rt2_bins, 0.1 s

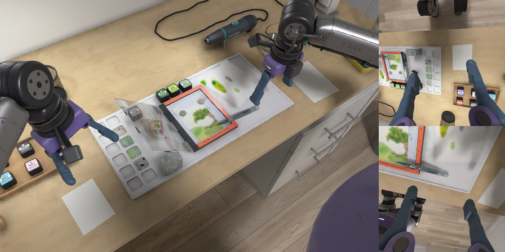R 518 -334 119, 0 0 -100, 0 -100 0, 100. L 554 137 181, -16 -21 -96, -26 95 -16, 100. Camera 204 158 726, 46 -34 -82, -56 -83 3

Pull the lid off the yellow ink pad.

0 128 128 128 128 128 128 0 132 128 126 121 136 138 0
